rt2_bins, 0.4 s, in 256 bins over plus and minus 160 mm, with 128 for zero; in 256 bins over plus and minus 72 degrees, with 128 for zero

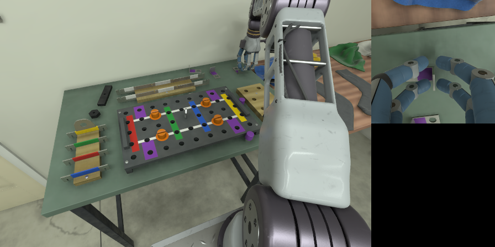R 947 -385 12, 0 0 -100, -100 9 0, 9, tips 19 -13 145, 18 12 144, -18 12 144, -18 -12 145. Camera 300 163 461, 64 -23 -73, -34 -94 0

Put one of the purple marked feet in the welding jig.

0 128 128 119 128 128 128 218 128 125 129 128 132 129 128 131 129 128 124 130
